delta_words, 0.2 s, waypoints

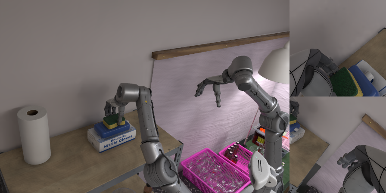R 363 532 1022, 0 100 0, -63 0 78, 104, tips 9 -10 133, 25 112 135, 7 113 135, -11 113 131. L -67 683 1004, 0 100 0, 57 0 -82, 50, tips 13 -15 134, 25 -82 136, 7 -82 136, -12 -78 132. Camera 805, 5 47 88, 99 -11 0

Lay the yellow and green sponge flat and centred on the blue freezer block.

R right 0 tipaway 0 L right 0 open 9t500505500i500490500m500490500r500489500
